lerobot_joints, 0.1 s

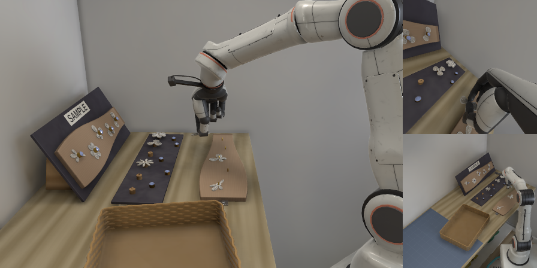R joints 82 11 101 -46 48 46, 78 -627 75, 0 -2 -100, -50 -87 1, 0, tips 24 54 154, 26 79 157, 9 62 104, -14 57 92, -30 56 83. Torso joints 321. Base. Camera 699 259 482, -54 -77 -35, -82 58 -1
{"j1.pos": 82.4, "j2.pos": 10.7, "j3.pos": 101.2, "j4.pos": -46.5, "j5.pos": 48.1, "j6.pos": 45.5, "grip.pos": 0, "thumb_x.pos": 24.5, "thumb_y.pos": 53.7, "thumb_z.pos": 154.5, "index_x.pos": 26.2, "index_y.pos": 78.9, "index_z.pos": 156.8, "middle_x.pos": 9.3, "middle_y.pos": 62.1, "middle_z.pos": 103.6, "ring_x.pos": -13.7, "ring_y.pos": 57.4, "ring_z.pos": 92.3, "little_x.pos": -30.3, "little_y.pos": 56.1, "little_z.pos": 83.4, "t1.pos": 321.2, "forward.pos": 0.0, "left.pos": 0.0, "turn_left.pos": 0.0}

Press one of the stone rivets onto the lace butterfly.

{"j1.pos": 83.5, "j2.pos": 13.7, "j3.pos": 97.2, "j4.pos": -51.5, "j5.pos": 54.4, "j6.pos": 51.5, "grip.pos": 0, "thumb_x.pos": 24.4, "thumb_y.pos": 53.9, "thumb_z.pos": 154.5, "index_x.pos": 26.1, "index_y.pos": 79.0, "index_z.pos": 156.7, "middle_x.pos": 9.1, "middle_y.pos": 61.5, "middle_z.pos": 103.1, "ring_x.pos": -13.8, "ring_y.pos": 57.4, "ring_z.pos": 91.5, "little_x.pos": -29.9, "little_y.pos": 56.1, "little_z.pos": 83.5, "t1.pos": 321.2, "forward.pos": 0.0, "left.pos": 0.0, "turn_left.pos": 0.0}
